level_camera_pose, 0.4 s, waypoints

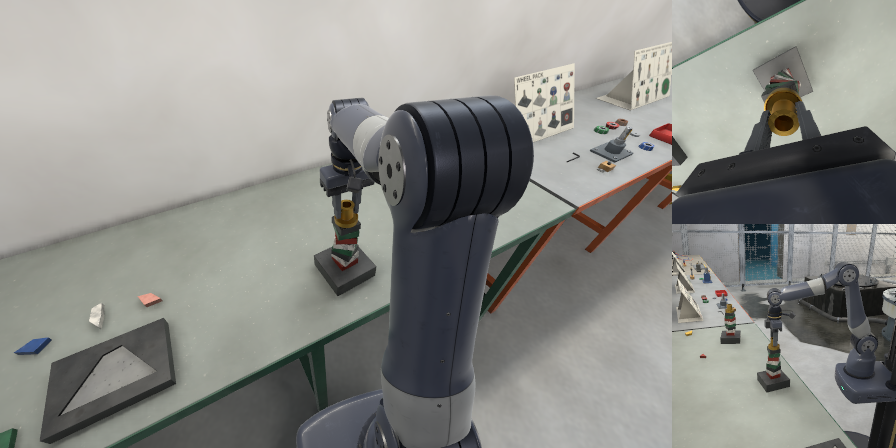R 25 466 517, 0 100 0, -92 0 -40, 35. Base. Camera 705, 0 71 71, 100 0 0
R506617379500600500408500460035 B500500500

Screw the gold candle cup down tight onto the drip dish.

R506616379500600500408500460045 B500501500
